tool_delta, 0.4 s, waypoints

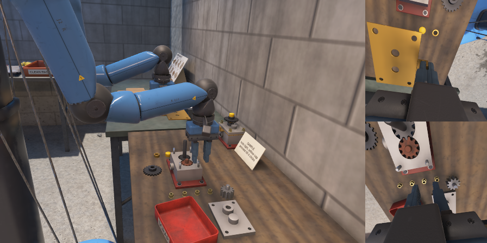R 75 401 719, 1 100 -1, 98 -1 22, 28. L -72 334 981, 0 100 -1, -97 0 -22, 4. Base. Camera 517, 2 36 93, 100 -4 0

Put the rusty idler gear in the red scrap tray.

R574479501500501500500 L455500515501499500496 B500500500
